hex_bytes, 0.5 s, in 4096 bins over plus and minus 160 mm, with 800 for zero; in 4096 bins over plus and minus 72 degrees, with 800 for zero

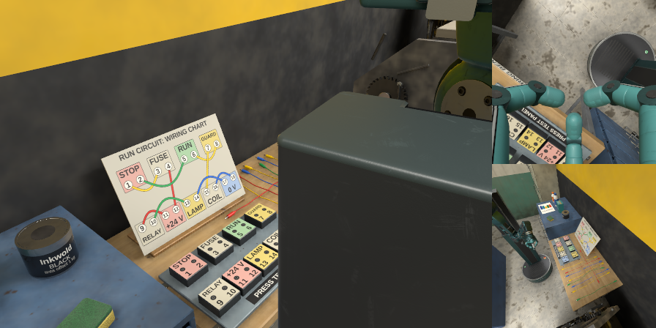R 241 500 618, 25 97 1, -52 15 -84, 24, tips 0 -20 136, 18 10 136, -18 10 136. Base. Camera 757, -2 48 87, 100 4 0

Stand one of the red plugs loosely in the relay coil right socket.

800800800800800800D6E800800800800800800800800800FAB8D1969
